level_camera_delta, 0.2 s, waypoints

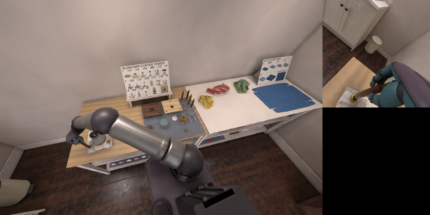R -577 758 265, -2 100 2, -96 -1 -27, 12, tips 15 32 125, 24 59 125, 6 60 125, -10 41 63, -22 40 57. Base. Camera 919, 0 80 60, 100 0 0

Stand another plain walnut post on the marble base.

R501500500500500500488t500504498i500498499m500499499l500500500 B500500500
